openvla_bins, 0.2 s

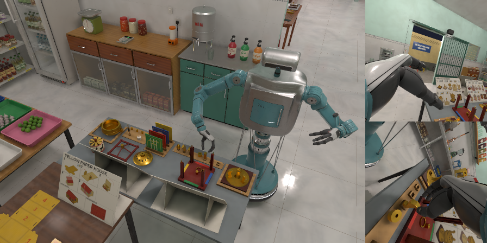R 164 189 1800, -17 94 31, 89 28 -35, 31, tips 15 24 124, 21 69 125, 4 70 125. L 699 88 1403, -91 24 34, 28 -25 93, 96, tips 15 12 123, 21 -106 124, 4 -106 125. Base. Camera 1404, -1 -77 -64

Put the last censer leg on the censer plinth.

128 129 129 128 128 128 83 128 128 128 128 128 128 128 128 128 128 128 128 128 128 128 255 128 128 128 128 128 128 128 128 128 128 128 128
